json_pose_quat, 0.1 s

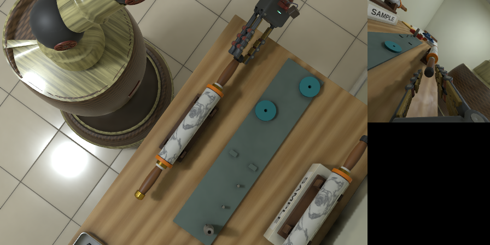R 422 258 64, -3 -98 -21, -75 -12 65, 37. Base. Camera 467 -99 1352, -6 7 -100, 83 56 -1
{"arm": {"position": [0.422, 0.258, 0.064], "rotation": [0.579, 0.704, -0.328, 0.248], "gripper": 0.037}, "base": [0.000, 0.000, 0.000]}

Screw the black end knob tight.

{"arm": {"position": [0.423, 0.259, 0.065], "rotation": [0.623, 0.762, -0.150, 0.100]}}
